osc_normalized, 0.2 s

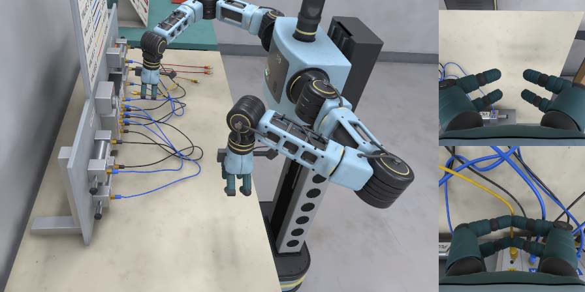R 516 -183 81, 11 0 -99, 1 100 0, 0, tips 19 -5 108, 19 5 107, -19 4 108, -19 -5 108. L 295 373 191, 0 0 -100, 1 100 0, 28, tips 19 22 109, 19 -22 109, -19 -22 109, -19 22 109. Base. Camera 475 963 842, -17 -74 -65, -99 13 11

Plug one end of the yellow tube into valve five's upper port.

[0.003, -0.001, 0.001, 0.000, 0.000, 0.000, 0.99, 0.000, 0.000, 0.000, 0.000, 0.000, 0.000, 0.000, 0.000, 0.000, 0.000, 0.000, 0.000, 0.000, 0.000, 0.000, 0.000, 0.000, 0.000, 0.50, 0.000, 0.000, 0.000, 0.000, 0.000, 0.000, 0.000, 0.000, 0.000, 0.000, 0.000, 0.000, 0.000, 0.000, 0.000]
